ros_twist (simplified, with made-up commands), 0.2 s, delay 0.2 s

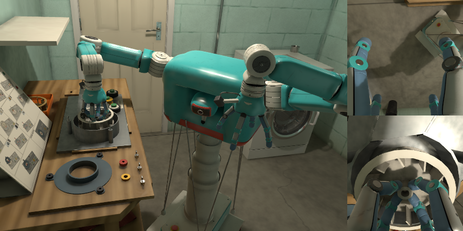R 436 -293 84, 0 0 -100, -53 85 -1, 17, tips 0 -15 121, 15 0 121, 0 15 121, -15 0 121. L 394 262 209, 0 0 -100, 0 -100 0, 126, tips 0 73 123, 73 0 123, 0 -73 123, -73 0 123. Base. Camera 1054 435 603, -75 -46 -47, -55 83 6

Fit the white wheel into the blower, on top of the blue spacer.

right_twist: {linear: {x: 0.000, y: 0.001, z: -0.055}, angular: {x: 0.00, y: 0.00, z: 0.00}}
right_gripper: {position: 0.003}
right_thumb: {thumb_x: 0.000, thumb_y: 0.000, thumb_z: 0.000}
right_index: {index_x: 0.000, index_y: 0.000, index_z: 0.000}
right_middle: {middle_x: 0.000, middle_y: 0.000, middle_z: 0.000}
right_ring: {ring_x: 0.000, ring_y: 0.000, ring_z: 0.000}
left_twist: {linear: {x: 0.000, y: 0.000, z: 0.000}, angular: {x: 0.00, y: 0.00, z: 0.00}}
left_gripper: {position: 0.126}
left_thumb: {thumb_x: 0.000, thumb_y: 0.000, thumb_z: 0.000}
left_index: {index_x: 0.000, index_y: 0.000, index_z: 0.000}
left_middle: {middle_x: 0.000, middle_y: 0.000, middle_z: 0.000}
left_ring: {ring_x: 0.000, ring_y: 0.000, ring_z: 0.000}
cmd_vel: {linear: {x: 0.000, y: 0.000}, angular: {z: 0.00}}
